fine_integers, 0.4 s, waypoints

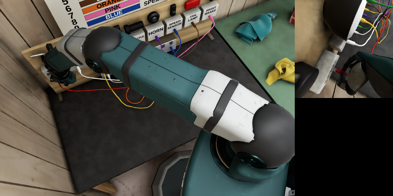R 765 -105 174, 72 27 -64, -50 -44 -75, 1, tips 18 34 106, 20 56 108, 7 45 62. Base. Camera 188 181 990, 21 -39 -90, -92 -39 -4
76541,-10458,17368,-21020,11158,-7378,97,1768,3442,10617,1993,5559,10815,673,4518,6247,0,0,0

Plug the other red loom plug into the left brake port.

76843,-10658,17182,-21294,10828,-7138,0,2090,4891,9919,2143,4202,9905,675,4517,6260,19,-8,-1
